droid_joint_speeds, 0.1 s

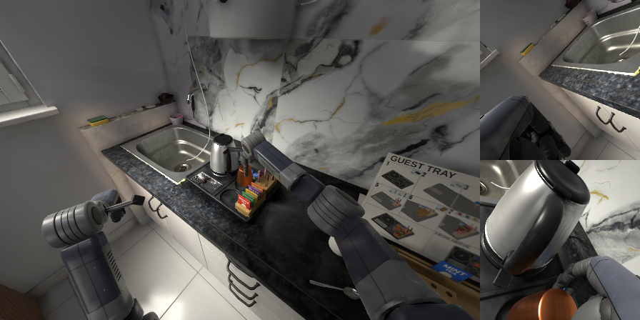R joints -3 76 -61 36 40 -63 31, 721 -3 966, 0 -1 -100, 99 11 0, 53, tips 15 9 124, 24 78 126, 6 77 125, -10 43 56, -22 42 51. L joints 17 19 13 124 -4 -91 -2, 443 395 1006, 21 13 -97, -83 -50 -25, 0, tips 21 -44 80, 17 -48 125, 6 -44 74, -10 -40 66, -22 -39 60. Torso joints 598. Base. Camera 122 3 1473, 79 2 -61, 3 -100 0

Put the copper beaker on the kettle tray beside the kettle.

[-0.01, -0.02, 0.00, -0.01, -0.01, 0.02, 0.01, 0.60, 0.000, 0.000, 0.000, 0.000, 0.000, 0.000, 0.000, 0.000, 0.000, 0.000, 0.000, 0.000, 0.000, 0.000, 0.000, 0.00, -0.01, 0.00, 0.00, 0.00, 0.00, 0.00, 1.00, 0.000, 0.000, 0.000, 0.000, 0.000, 0.000, 0.000, 0.000, 0.000, 0.000, 0.000, 0.000, 0.000, 0.000, 0.000, 0.001, 0.000, 0.000, 0.00]
